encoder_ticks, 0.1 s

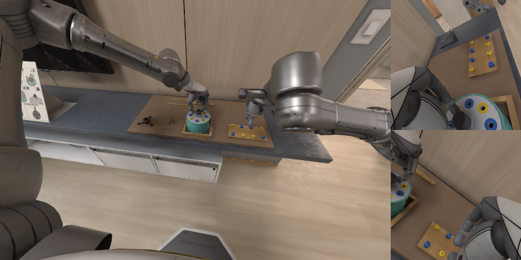R joints 69 53 -48 144 60 -109 93, 517 -120 168, 0 0 -100, 100 0 0, 3, tips 17 37 122, 18 65 124, 7 47 80, -11 43 71. L joints 114 57 -113 115 103 -25 10, 618 74 117, -1 3 -100, -46 89 3, 18, tips 15 -27 134, 17 -73 135, 7 -48 68, -11 -46 61. Torso joints 541. Base. Head 9 45. Camera 135 12 481, 69 11 -71, 15 -99 0
2834,2648,1498,3690,2735,803,3103,3,17,37,122,18,65,124,7,47,80,-11,43,71,3347,2696,760,3359,3223,1764,2166,18,15,-27,134,17,-73,135,7,-48,68,-11,-46,61,541,0,0,2048,2148,2563

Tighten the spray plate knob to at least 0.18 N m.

2835,2647,1498,3689,2737,802,3103,3,17,37,122,18,65,124,7,47,80,-11,43,71,3377,2698,682,3415,2906,1784,2603,17,15,-27,134,17,-72,135,7,-48,70,-11,-45,62,540,0,0,2048,2148,2563
